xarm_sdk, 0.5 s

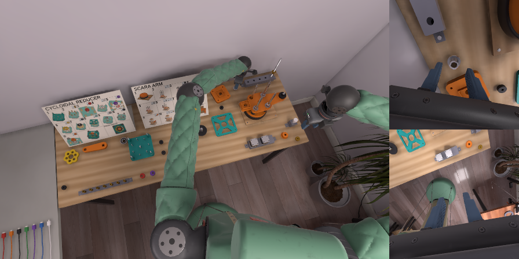R 527 -242 521, -1 0 -100, 21 -98 0, 35. L 982 -30 74, 0 0 -100, -98 17 0, 46. Base. Camera 170 178 1329, 35 3 -94, 8 -100 0
right.set_servo_cartesian([527.1, -242.4, 521.0, -179.9, 0.3, 12.1])
right.set_gripper_position(271)
left.set_servo_cartesian([982.5, -30.0, 73.8, -179.8, 0.2, -100.0])
left.set_gripper_position(356)
base.move(0.0, 0.0, 0.0)

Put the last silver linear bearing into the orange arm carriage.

right.set_servo_cartesian([527.3, -242.4, 521.0, -179.9, 0.4, 12.1])
left.set_servo_cartesian([983.2, -30.1, 48.2, -180.0, -0.3, -100.6])
